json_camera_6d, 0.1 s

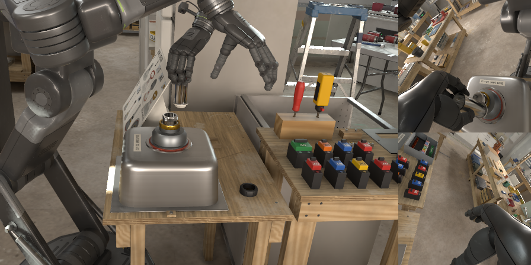R 89 -114 841, -8 91 41, 95 19 -25, 96, tips 15 -12 123, 21 106 124, 4 106 125, -13 107 122, -28 104 102. L -49 -147 1094, -7 91 42, 65 -27 71, 27, tips 15 -26 124, 21 -68 125, 4 -69 126, -13 -62 122, -28 -64 109. Base. Camera 623, 7 -91 -41
{"right": {"position": [0.089, -0.114, 0.841], "rotation": [0.303, -0.369, 0.879, 0.950, 0.193, -0.247], "gripper": 0.096, "thumb": [0.015, -0.012, 0.123], "index": [0.021, 0.106, 0.124], "middle": [0.004, 0.106, 0.125], "ring": [-0.013, 0.107, 0.122], "little": [-0.028, 0.104, 0.102]}, "left": {"position": [-0.049, -0.147, 1.094], "rotation": [-0.756, -0.324, 0.569, 0.650, -0.275, 0.708], "gripper": 0.027, "thumb": [0.015, -0.026, 0.124], "index": [0.021, -0.068, 0.125], "middle": [0.004, -0.069, 0.126], "ring": [-0.013, -0.062, 0.122], "little": [-0.028, -0.064, 0.109]}, "base": [0.000, 0.000, 0.000]}

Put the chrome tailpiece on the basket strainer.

{"right": {"position": [0.089, -0.114, 0.840], "rotation": [0.303, -0.369, 0.879, 0.950, 0.191, -0.247], "gripper": 0.096, "thumb": [0.015, -0.012, 0.123], "index": [0.021, 0.106, 0.124], "middle": [0.004, 0.106, 0.125], "ring": [-0.013, 0.107, 0.122], "little": [-0.028, 0.104, 0.102]}, "left": {"position": [-0.072, -0.139, 1.066], "rotation": [-0.742, -0.328, 0.585, 0.666, -0.260, 0.699], "gripper": 0.012, "thumb": [0.016, -0.045, 0.118], "index": [0.021, -0.056, 0.122], "middle": [0.004, -0.061, 0.123], "ring": [-0.013, -0.063, 0.122], "little": [-0.028, -0.063, 0.109]}, "base": [0.000, 0.000, 0.000]}
